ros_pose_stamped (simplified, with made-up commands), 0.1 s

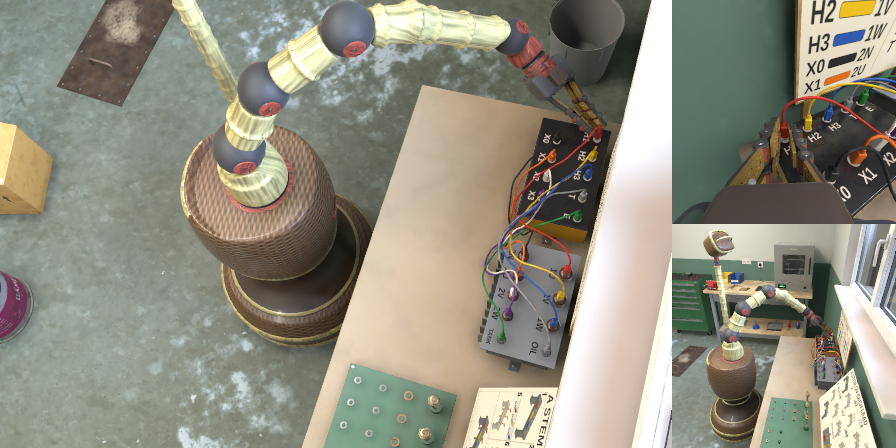R 845 92 128, 68 -55 -49, -63 -77 -1, 12. Camera 609 -799 1788, -19 35 -92, 98 9 -17
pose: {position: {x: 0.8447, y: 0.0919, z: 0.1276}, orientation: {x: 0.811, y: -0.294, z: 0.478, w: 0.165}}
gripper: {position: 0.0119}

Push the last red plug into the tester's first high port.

pose: {position: {x: 0.8446, y: 0.0917, z: 0.1182}, orientation: {x: 0.813, y: -0.294, z: 0.475, w: 0.164}}
gripper: {position: 0.0001}
